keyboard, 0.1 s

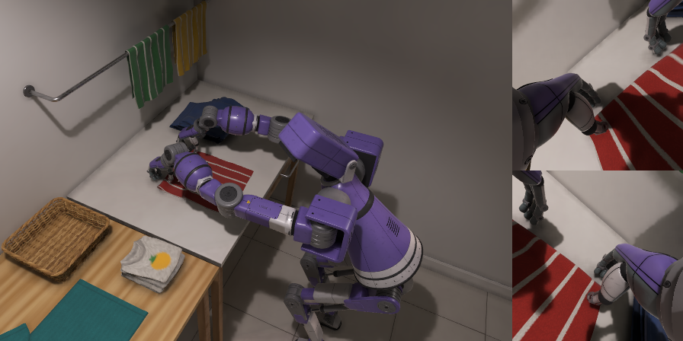R -231 1185 1360, 3 100 -1, -95 3 30, 42, tips 15 19 124, 21 75 125, 4 76 125, -13 76 122. L -309 1185 1184, 3 100 -1, 84 -3 -55, 41, tips 15 -19 124, 21 -75 125, 4 -75 125, -12 -76 122. Base. Camera 2032, 4 69 72, 100 -5 0

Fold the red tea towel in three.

L> f1
